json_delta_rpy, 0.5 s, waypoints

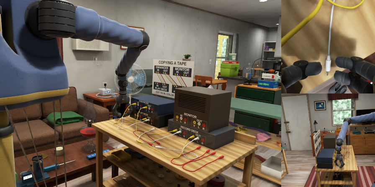R 834 119 829, 0 0 -100, -67 74 0, 22, tips 0 -23 159, 15 22 160, -15 22 161. Base. Camera -413 -1041 1319, 77 61 -18, 62 -78 3

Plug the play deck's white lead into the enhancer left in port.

{"arm": {"position": {"x": -1.3, "y": 0.7, "z": -24.3}, "rotation": {"roll": -0.2, "pitch": -0.2, "yaw": -0.5}, "grip": 0.08, "thumb": {"thumb_x": 0.0, "thumb_y": 5.0, "thumb_z": -1.0}, "index": {"index_x": 0.0, "index_y": -4.5, "index_z": 0.0}, "middle": {"middle_x": 0.0, "middle_y": -5.0, "middle_z": -1.0}}}
